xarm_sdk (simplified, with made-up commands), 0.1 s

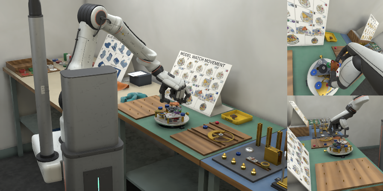R 212 -541 104, 4 -6 -100, -54 -84 3, 27, tips 23 32 155, 24 97 157, 9 64 89, -15 60 80, -31 59 72. Base. Camera -1591 372 872, 87 -36 -34, -38 -92 0
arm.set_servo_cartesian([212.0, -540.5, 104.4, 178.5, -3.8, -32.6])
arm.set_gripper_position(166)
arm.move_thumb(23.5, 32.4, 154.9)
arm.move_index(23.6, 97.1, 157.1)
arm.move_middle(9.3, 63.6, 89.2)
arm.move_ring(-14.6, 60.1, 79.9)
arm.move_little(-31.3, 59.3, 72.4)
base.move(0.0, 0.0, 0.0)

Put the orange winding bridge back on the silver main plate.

arm.set_servo_cartesian([212.3, -540.3, 100.8, 178.5, -3.8, -32.6])
arm.set_gripper_position(72)
arm.move_thumb(23.7, 39.8, 152.5)
arm.move_index(24.9, 89.4, 154.1)
arm.move_middle(9.3, 63.7, 89.1)
arm.move_ring(-14.8, 60.5, 79.5)
arm.move_little(-30.8, 59.2, 72.3)
